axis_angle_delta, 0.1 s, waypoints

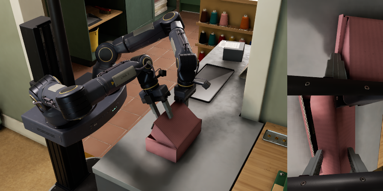R 495 -19 130, 44 0 -90, 90 -2 44, 50. L 517 115 77, 1 -5 -100, 0 -100 5, 0. Base. Camera 1002 -901 888, -47 69 -55, 84 54 -4

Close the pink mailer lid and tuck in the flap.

right position: 0.3 0.1 -2.4; rotation: 0.04 1.00 0.00 1.4; gripper: 5.0
left position: -0.2 0.1 -0.9; rotation: 0.65 0.75 0.06 0.6; gripper: 0.0
base: 0.0 0.0 0.0
